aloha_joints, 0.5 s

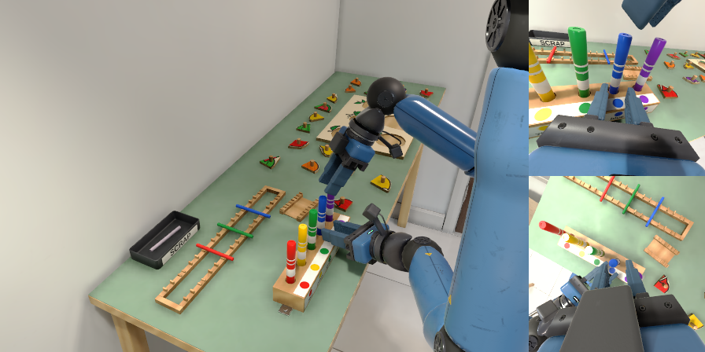R joints -29 8 109 15 -94 -29, 469 63 173, 22 41 -89, 88 -47 0, 32. L joints -47 -19 92 -81 -49 -83, 437 73 64, 95 6 -30, 7 -100 0, 32. Torso joints 707. Base. Camera -61 659 707, 66 -52 -54, -62 -78 -1
[-0.828, -0.325, 1.610, -1.418, -0.855, -1.449, 0.34, -0.503, 0.146, 1.905, 0.254, -1.635, -0.508, 0.34, 0.707, 0.000, 0.000, 0.000]

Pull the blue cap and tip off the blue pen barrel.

[-0.714, -0.281, 1.577, -1.424, -0.753, -1.483, 0.34, -0.542, 0.090, 1.761, 0.222, -1.416, -0.475, 0.34, 0.707, 0.000, 0.000, 0.000]
